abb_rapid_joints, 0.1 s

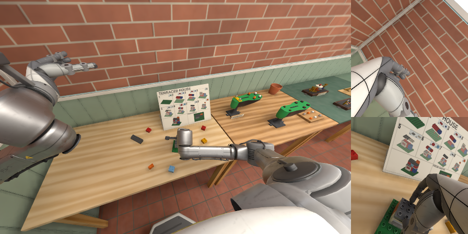R joints 24 43 -59 117 3 -88 100, 550 -216 56, 6 9 -99, 87 -49 1, 25, tips 15 21 122, 17 76 123, 7 48 70, -11 45 62. L joints 52 48 -41 144 -4 -88 157, 589 115 600, 70 -71 2, -71 -70 -1, 104, tips 9 10 133, 25 -112 135, 6 -113 135, -11 -113 131. Torso joints 820. Camera 131 -30 723, 67 -26 -69, -36 -93 0
T_ROB_R: MoveAbsJ [23.6,43.4,-59.0,117.0,3.5,-87.7,99.7], vmax, fine, tool0;
T_ROB_R: g_MoveTo 25.3;
T_ROB_R: Set_thumb [14.8,20.5,122.0];
T_ROB_R: Set_index [17.1,76.3,123.5];
T_ROB_R: Set_middle [6.9,47.8,70.4];
T_ROB_R: Set_ring [-10.8,45.0,62.2];
T_ROB_L: MoveAbsJ [52.3,47.9,-41.4,143.7,-3.8,-88.4,156.5], vmax, fine, tool0;
T_ROB_L: g_MoveTo 103.7;
T_ROB_L: Set_thumb [8.8,9.9,133.1];
T_ROB_L: Set_index [24.9,-112.5,134.8];
T_ROB_L: Set_middle [6.5,-112.5,135.3];
T_ROB_L: Set_ring [-11.4,-113.2,131.3];
Set_torso [820.2];

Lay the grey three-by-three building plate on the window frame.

T_ROB_R: MoveAbsJ [23.6,43.5,-58.9,117.2,3.6,-87.7,99.6], vmax, fine, tool0;
T_ROB_R: g_MoveTo 10.0;
T_ROB_R: Set_thumb [14.8,23.0,121.5];
T_ROB_R: Set_index [17.1,73.8,123.0];
T_ROB_R: Set_middle [6.9,47.9,69.9];
T_ROB_R: Set_ring [-10.8,46.1,62.2];
T_ROB_L: MoveAbsJ [52.3,47.9,-41.4,143.6,-3.8,-88.4,156.5], vmax, fine, tool0;
